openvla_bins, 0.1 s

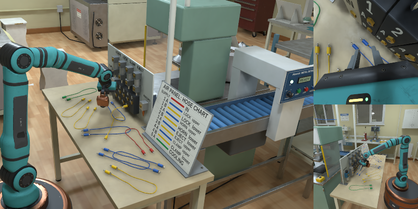R -290 -50 2148, 8 59 81, 99 3 -12, 34. Camera 984, 5 -90 -44

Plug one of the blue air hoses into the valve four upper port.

128 128 128 128 128 128 79
